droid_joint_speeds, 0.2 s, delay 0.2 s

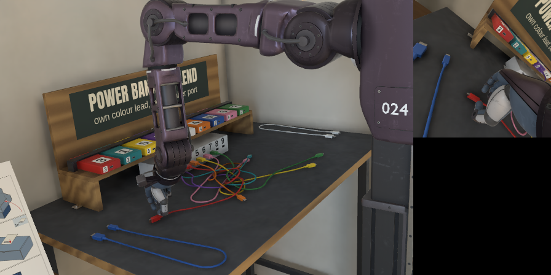R joints -3 102 -81 107 -153 44 -3, 73 -571 858, 0 0 -100, -39 -92 0, 11, tips 14 23 90, 15 57 92, 5 36 62, -8 34 55, -18 33 50. Torso joints 752. Base. Camera 756 123 1322, -76 -59 -29, -59 80 -9

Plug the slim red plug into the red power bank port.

[0.00, 0.11, -0.04, 0.09, -0.03, -0.03, 0.04, 0.86, 0.000, 0.000, 0.000, 0.000, 0.000, 0.000, 0.000, 0.000, 0.000, 0.000, 0.000, 0.000, 0.000, 0.000, 0.000, 0.000, 0.000, 0.000, 0.00]
